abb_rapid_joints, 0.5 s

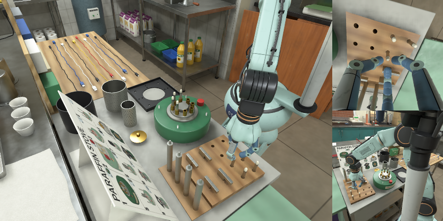R joints -33 15 108 -7 50 -35, 363 241 90, -1 0 -100, 31 95 0, 21, tips 0 -19 146, 16 9 147, -16 9 147. Torso joints 216. Base. Camera 789 478 627, -43 -64 -64, -83 56 0
MoveAbsJ [-32.9,14.5,107.7,-6.9,49.8,-34.9], vmax, fine, tool0;
g_MoveTo 20.9;
Set_thumb [0.0,-18.9,146.5];
Set_index [15.9,9.0,146.7];
Set_middle [-15.7,9.2,146.8];
Set_torso [215.6];
Set_base [0.0,0.0,0.0];

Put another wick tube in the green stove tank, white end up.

MoveAbsJ [-32.6,17.3,109.5,-7.4,45.3,-34.4], vmax, fine, tool0;
g_MoveTo 15.1;
Set_thumb [0.0,-16.9,146.5];
Set_index [13.8,8.0,146.7];
Set_middle [-14.6,8.1,146.8];
Set_base [0.1,0.1,0.0];
